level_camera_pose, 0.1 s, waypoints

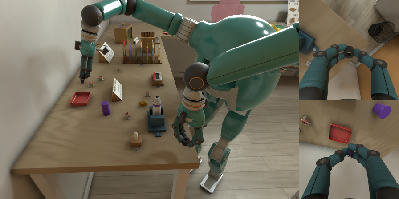R -281 343 671, -30 95 -13, 41 0 -91, 0, tips 0 -9 146, 12 5 147, -12 9 147. L 121 443 393, 0 100 0, 62 1 -79, 14, tips 0 18 145, 12 -13 146, -12 -14 146. Base. Camera 501, 0 58 82, 100 0 0
R430586418470595487541500409000t500500500i500500500m500500500 L530611348500600500562501421014t500500500i500500500m500500500 B500500500

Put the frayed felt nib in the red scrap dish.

R415599424469594486541500409001t500505498i500496498m500495498 L530611348500600500562500421000t500484493i500512495m500512495
